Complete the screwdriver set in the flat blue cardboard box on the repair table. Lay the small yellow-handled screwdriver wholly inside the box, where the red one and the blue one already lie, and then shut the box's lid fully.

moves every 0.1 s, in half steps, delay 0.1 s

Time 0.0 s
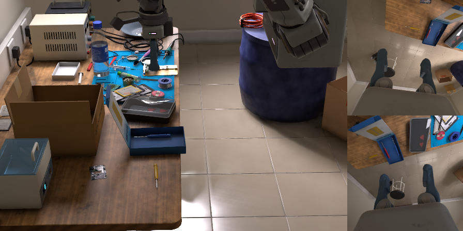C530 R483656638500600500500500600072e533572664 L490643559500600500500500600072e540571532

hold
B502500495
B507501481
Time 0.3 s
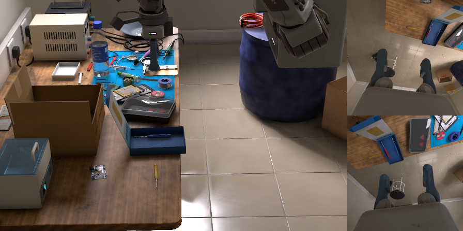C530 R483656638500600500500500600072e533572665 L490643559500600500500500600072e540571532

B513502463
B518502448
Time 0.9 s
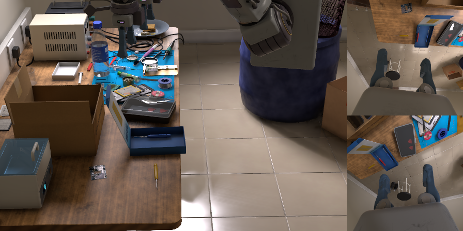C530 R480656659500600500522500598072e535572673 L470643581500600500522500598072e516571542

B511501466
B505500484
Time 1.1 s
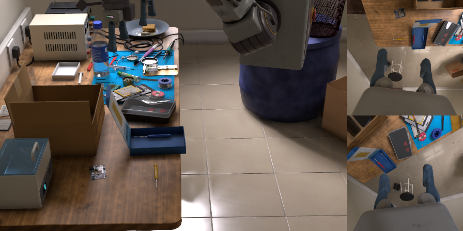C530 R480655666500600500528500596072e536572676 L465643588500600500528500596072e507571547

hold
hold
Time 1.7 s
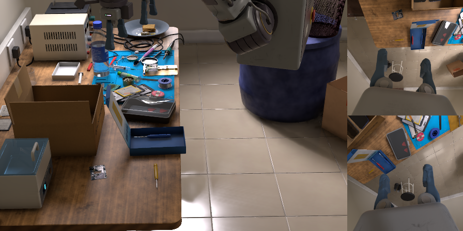C530 R481656667500600500530500596072e537572677 L464643590500600500530500595072e504571549

L520556487498526496460
L526574483498534494462
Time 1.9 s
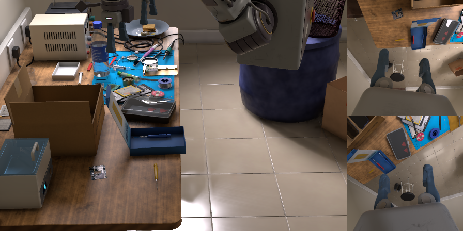C530 R481656667500600500530500596072e537572677 L465646589501600500534500594062e504571548

L533586479496540492500
L535592477496544492500
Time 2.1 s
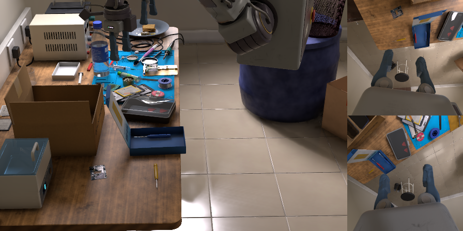C530 R481656667500600500530500595072e537572677 L467652588502600499543500590045e502573547

L537596475496546494500
L537598475496546494500
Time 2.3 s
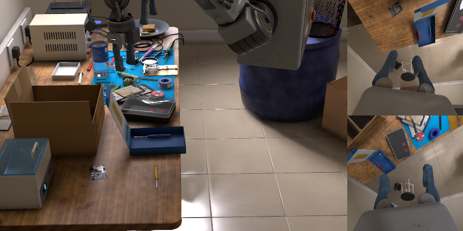C530 R481656667500600500530500595072e537572677 L470659586504600497554500584028e500575546

L537596477496546494500
L535594477494546494500
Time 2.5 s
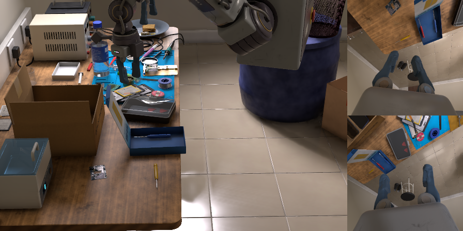C530 R481656667500600500530500595072e537572677 L473668584506600495564500576028e498577546

L533590477494546494500
L531584479494546494500e465538521
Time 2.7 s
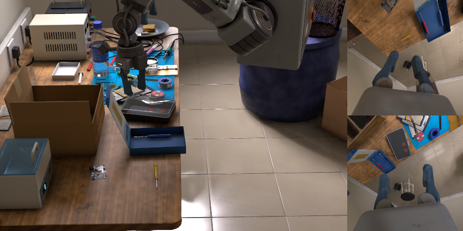C530 R481656667500600500530500595072e537572677 L476675582506600493574500567028e495580547

L529580481494546496500
L524576483494544496500
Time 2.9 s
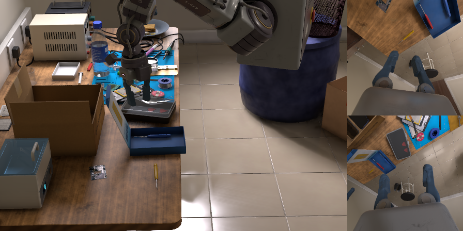C530 R481656667500600500530500595072e537572677 L478682580507599490582500557028e492583549

L524580483492544498500
L524588483492540498500
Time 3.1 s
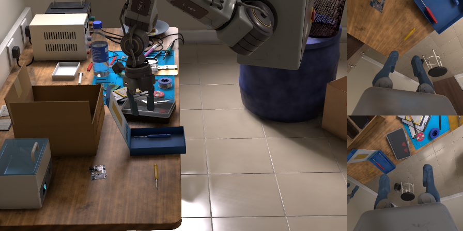C530 R481656667500600500530500595072e537572677 L480689579507599487589500546028e489586552

L529604481494540498500
L529616479494538498500
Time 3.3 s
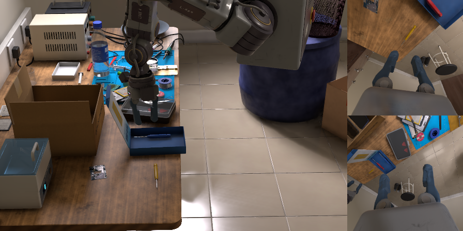C530 R481656667500600500530500595072e537572677 L482696578506599484593500536028e487590555

L529620481494536498500
L524616483494536500500e471600545
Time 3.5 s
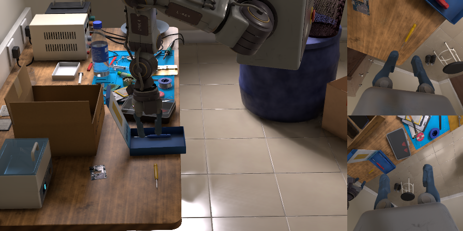C530 R481656667500600500530500595072e537572677 L484706576505598482597500526028e483596559

L520596487496530500500
L514572490496524500500
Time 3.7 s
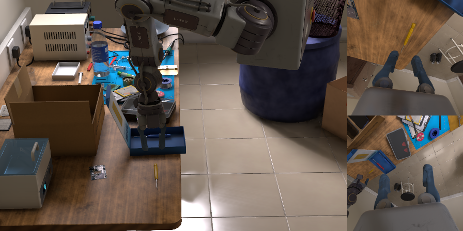C530 R481656668500600500530500595072e537572677 L486715574504598480599500516028e481604563

L508544494
hold
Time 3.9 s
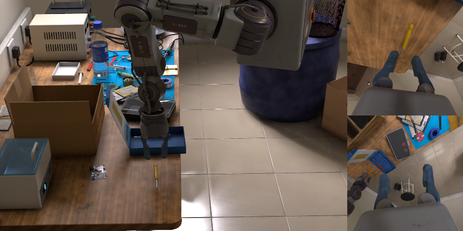C530 R481656667500600500530500595072e537572677 L487721574503598478600499510028e479610566

hold
hold
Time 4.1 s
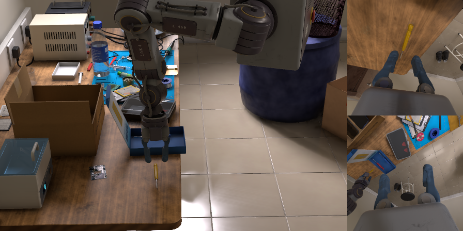C530 R481656667500600500530500595072e537572677 L488723574502598478600500508028e479613567

hold
L498520502
L498542502500502500500
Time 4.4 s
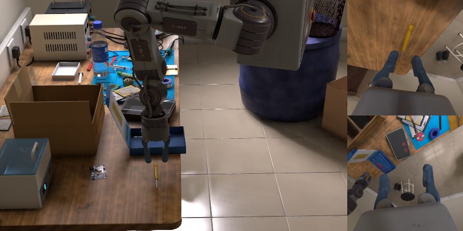C530 R481656667500600500530500595072e537572677 L488723573502598478600500508028e479613567

L498556502
L500558502
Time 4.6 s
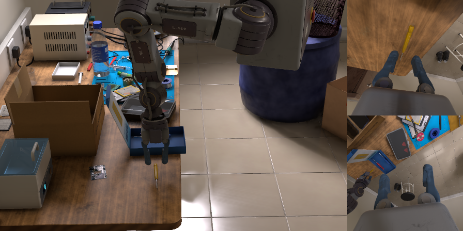C530 R481656667500600500530500595072e537572677 L487725574502597478600500508028e479615568

L500546502
L500532502
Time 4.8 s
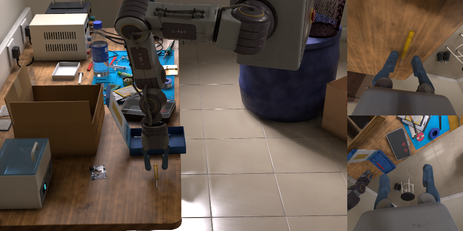C530 R481656667500600500530500595072e537572677 L487730574502597478600499507028e479620569

L500520500
L500514500
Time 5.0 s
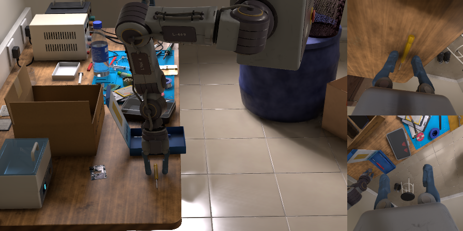C530 R481656667500600500530500595072e537572677 L487733574502597478600499507028e479623570

hold
hold
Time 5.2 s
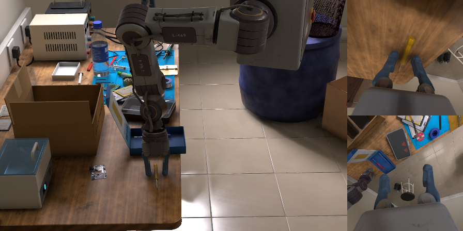C530 R481655667500600500530500595072e537572677 L487734574502597478600500507028e479624570

hold
L500508500500500500490
L500506500500500500490
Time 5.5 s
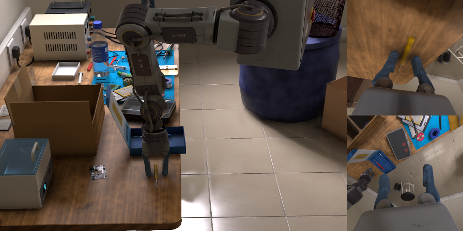C530 R481656667500600500530500595072e537572677 L487734574502598478600500507028e479624570

L500506500500500500490
hold
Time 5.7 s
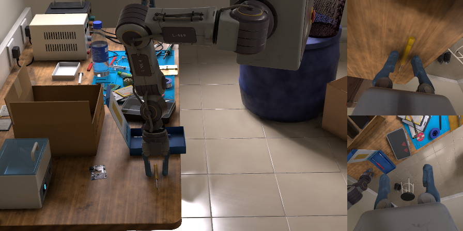C530 R481656667500600500530500595072e537572677 L487734574502598478600500507026e479624570

L502506500500500500477
hold
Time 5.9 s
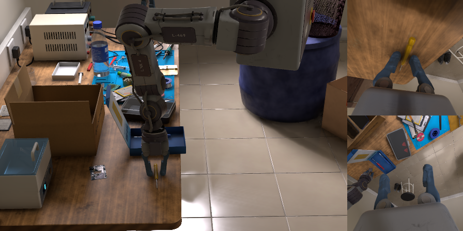C530 R481656667500600500530500595072e537572677 L487734574501598478600500507019e479624570

hold
hold
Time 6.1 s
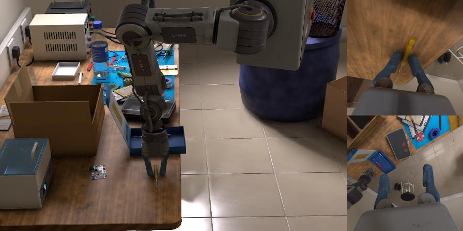C530 R481656667500600500530500595072e537572677 L487734574501598478600500507012e479624570

hold
L500500500
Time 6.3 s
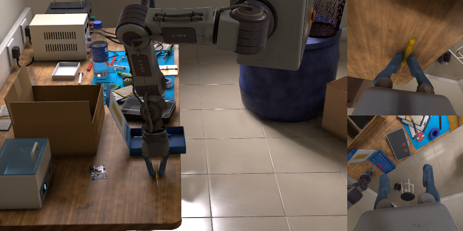C530 R481656667500600500530500595072e537572677 L487734574501598478600500507008e479624570

hold
hold
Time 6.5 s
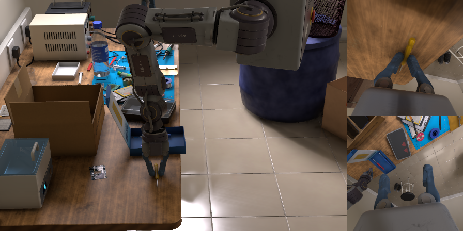C530 R481656667500600500530500595072e537572677 L487734574502598478600500507008e479624570

hold
hold
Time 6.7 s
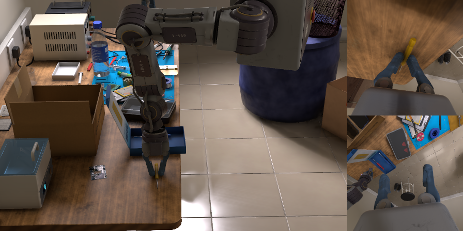C530 R481656667500600500530500595072e537572677 L487734574502598478600500507008e479624570

L500478500500494500500
L500456502500488500500
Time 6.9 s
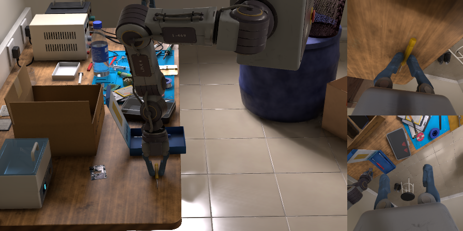C530 R481656667500600500530500595072e537572677 L487734574502598478600500507008e479624570

L500432512500480500500
L497422522500474500500
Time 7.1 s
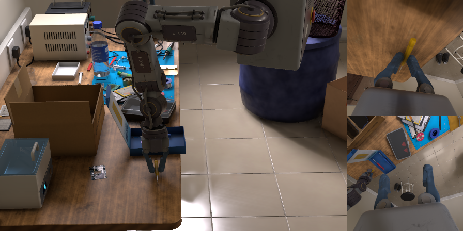C530 R481656667500600500530500595072e537572677 L487730574502598478599500511008e479621569

L497436528500466500500
L497458530500458498500
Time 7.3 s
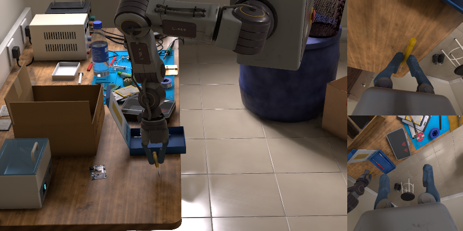C530 R481656667500600500530500595072e537572677 L487724576503598479598501518008e479616568

L497478532500454498500
L497488538500452498500
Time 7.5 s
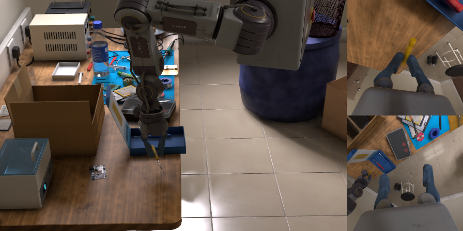C530 R481656667500600500530500595072e537572677 L487721578506598479596500530008e479612568

L497494542500452500500
L497496546500452500500
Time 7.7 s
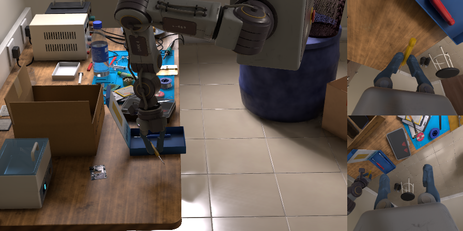C530 R481656667500600500530500595072e537572677 L487720582509598480591500542008e479612568

L497498548500450500500
L495500550500450500500
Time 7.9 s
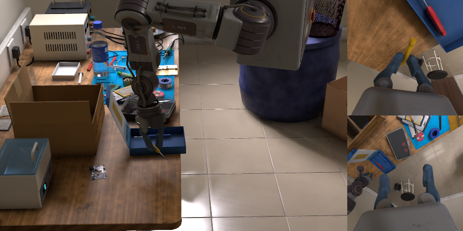C530 R481656667500600500530500595072e537572677 L486720585512598481584500554008e479613568

L495500548500452500500
L495500546500452500500
